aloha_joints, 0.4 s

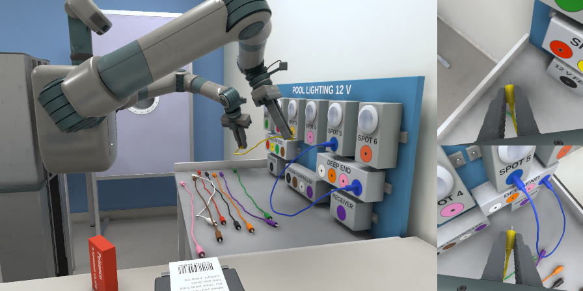R joints 120 21 -111 103 -92 86 -61, 663 -128 253, 39 -29 -87, -65 -76 -4, 14. L joints 107 45 -113 110 -111 87 -67, 659 343 137, 34 37 -86, 73 -68 0, 14. Torso joints 645. Base. Camera 259 -982 388, 21 96 -18, 98 -21 0
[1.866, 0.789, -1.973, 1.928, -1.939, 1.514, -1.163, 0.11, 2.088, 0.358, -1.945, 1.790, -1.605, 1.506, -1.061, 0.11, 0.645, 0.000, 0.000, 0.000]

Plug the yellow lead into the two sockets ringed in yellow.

[1.938, 0.830, -1.923, 1.977, -1.908, 1.412, -1.512, 0.00, 2.060, 0.268, -1.880, 1.738, -1.644, 1.413, -1.268, 0.00, 0.644, 0.000, 0.000, 0.000]
